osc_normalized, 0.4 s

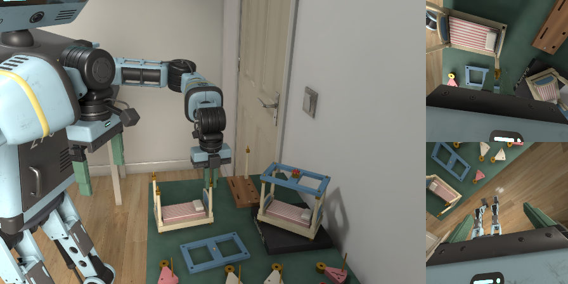R 361 -204 1159, 0 -1 -100, 0 -100 1, 110. L 497 125 955, 0 0 -100, 86 52 0, 12. Base. Camera 707 -703 1496, -22 88 -43, 97 24 1

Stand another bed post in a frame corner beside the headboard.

[0.000, 0.000, 0.000, 0.000, 0.000, 0.000, -1.00, -0.001, 0.000, 0.075, 0.004, -0.001, 0.002, 0.59, 0.000, 0.000, 0.000]
